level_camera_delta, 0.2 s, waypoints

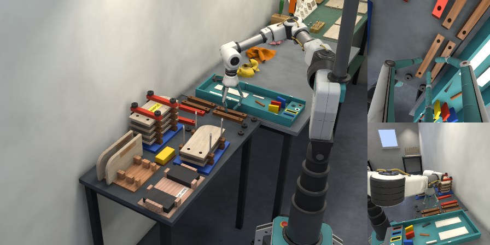R 236 1372 2107, 0 100 0, 53 0 85, 41, tips 0 -27 199, 23 14 199, -24 14 199. Base. Camera 1437, 0 57 82, 100 0 0

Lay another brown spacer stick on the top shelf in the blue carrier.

R500511505501498500500t500500500i500500500m500500500 B500500500
